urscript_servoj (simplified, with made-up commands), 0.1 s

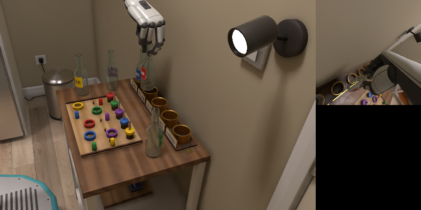R joints -8 31 72 -62 82 57, 756 -25 265, -2 -2 -100, 48 -88 1, 15, tips 21 45 177, 33 84 178, 9 79 178, -14 60 80, -31 59 73. Torso joints 464. Base. Camera 364 -945 690, 36 75 -56, 91 -40 5
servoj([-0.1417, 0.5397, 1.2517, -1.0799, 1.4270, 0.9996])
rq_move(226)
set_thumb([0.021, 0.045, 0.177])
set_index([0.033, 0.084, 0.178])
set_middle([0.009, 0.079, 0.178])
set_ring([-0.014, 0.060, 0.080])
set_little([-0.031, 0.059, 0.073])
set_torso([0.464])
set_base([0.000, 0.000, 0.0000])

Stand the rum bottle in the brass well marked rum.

servoj([-0.1604, 0.5483, 1.2463, -1.0136, 1.3073, 0.9392])
rq_move(254)
set_thumb([0.022, 0.053, 0.175])
set_index([0.033, 0.080, 0.177])
set_middle([0.009, 0.076, 0.176])
set_little([-0.030, 0.059, 0.073])
set_base([0.000, 0.000, -0.0003])
